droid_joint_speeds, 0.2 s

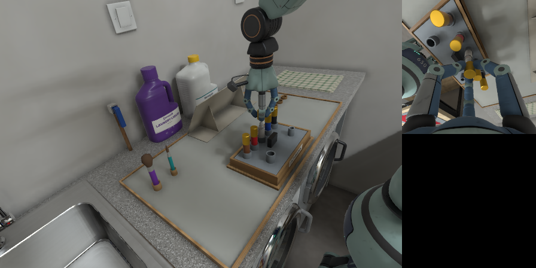R joints 8 4 121 1 50 51, 364 -50 146, -1 0 -100, 51 -86 -1, 16, tips 0 -15 146, 15 9 146, -13 8 146. Torso joints 296. Base. Camera 96 469 475, 61 -58 -55, -75 -65 -15

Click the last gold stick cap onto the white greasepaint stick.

[-0.01, 0.03, 0.09, 0.00, -0.13, 0.01, 1.00, 0.000, 0.078, -0.051, -0.090, -0.054, -0.080, 0.087, -0.051, -0.082, 0.000, 0.000, 0.000, 0.00]
